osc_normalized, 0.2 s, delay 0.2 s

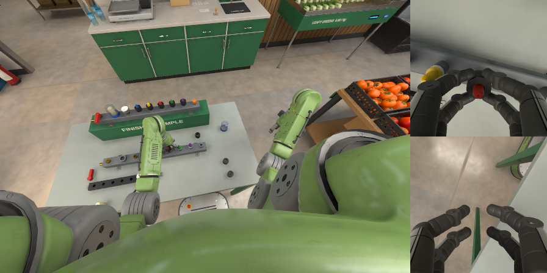R 404 -477 971, 0 0 -100, -42 91 0, 22, tips 18 -19 146, 18 19 147, -18 19 146, -18 -19 146. L 440 145 898, 0 0 -100, 24 -97 0, 9, tips 19 12 144, 18 -13 145, -18 -11 145, -18 12 145. Base. Head -10 62. Camera 96 -12 1636, 46 -8 -88, -18 -98 0

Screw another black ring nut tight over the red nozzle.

[0.000, 0.000, 0.000, 0.000, 0.000, 0.000, 0.65, 0.000, 0.000, 0.000, 0.000, 0.000, 0.000, 0.000, 0.000, 0.000, 0.000, 0.000, 0.000, 0.000, 0.002, 0.000, 0.001, 0.000, -0.663, 1.00, -0.006, 0.007, 0.006, 0.000, 0.000, 0.000, 0.000, -0.007, 0.001, 0.000, 0.000, 0.000, 0.000, 0.000, 0.000, 0.000, 0.000]
